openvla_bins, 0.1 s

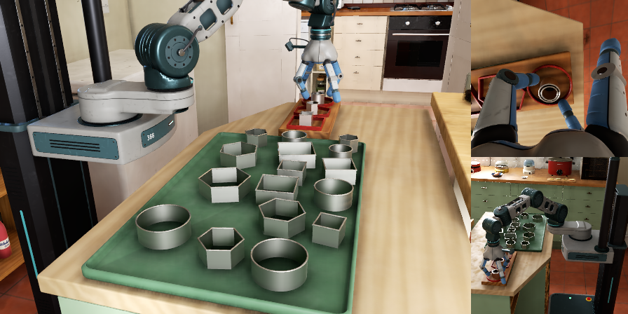R 252 -197 1319, 3 93 38, 96 -14 26, 59, tips 0 -39 157, 116 0 146, 0 39 157, -115 0 145. Base. Camera 383, -3 -93 -38

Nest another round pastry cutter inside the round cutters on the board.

128 122 126 128 128 128 94 128 128 128 129 128 127 128 128 128 127 128 127 128 128 128
